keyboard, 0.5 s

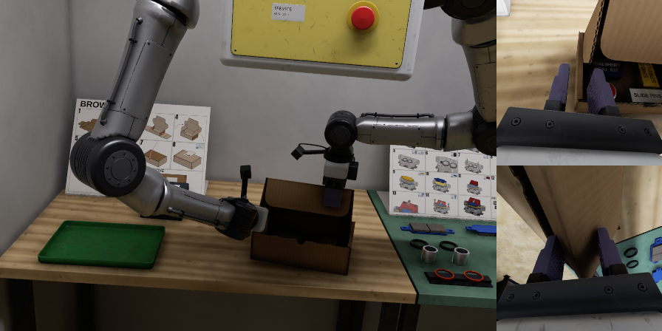R 236 492 1217, 2 99 10, 25 -10 96, 45. L 44 542 1202, 24 33 91, 96 7 -28, 27. Base. Camera 664, 2 33 94, 100 -6 0

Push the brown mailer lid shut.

R> a3 f15 s13 i8 l2 z3 L> a64 r16 w6 i3 e5 j19 z4
